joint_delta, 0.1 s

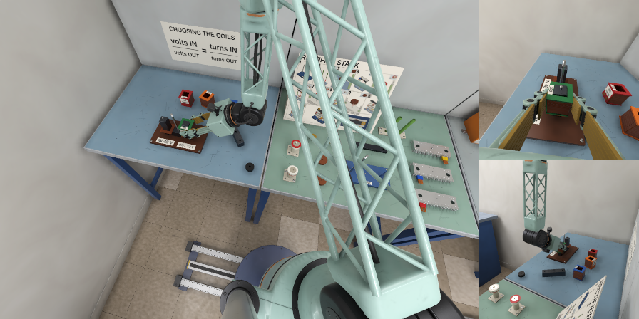R joints -32 58 125 121 59 -3, 519 593 80, -4 84 -55, 100 4 -1, 53. Torso joints 286. Camera 42 227 817, 46 13 -88, 26 -96 0

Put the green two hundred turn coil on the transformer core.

R500502501505503492518
